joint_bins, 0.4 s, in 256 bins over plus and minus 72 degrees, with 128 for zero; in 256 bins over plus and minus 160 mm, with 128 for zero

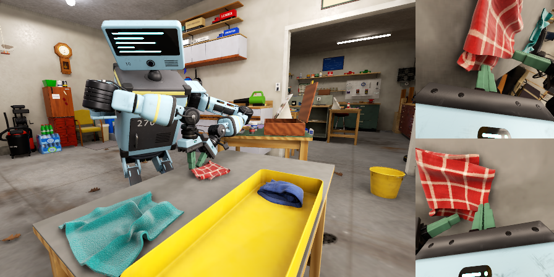R joints 126 9 -105 95 93 -73 59, 465 26 44, -3 4 -100, 43 -90 -5, 1. L joints 91 61 -89 133 51 -33 100, 398 98 16, 27 -70 -66, 23 -62 75, 0. Torso joints 297. Base. Camera 1165 -348 302, -83 54 -18, 55 84 -2

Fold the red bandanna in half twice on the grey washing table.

128 129 129 127 128 127 121 3 128 128 128 128 128 128 128 0 128 128 128 128
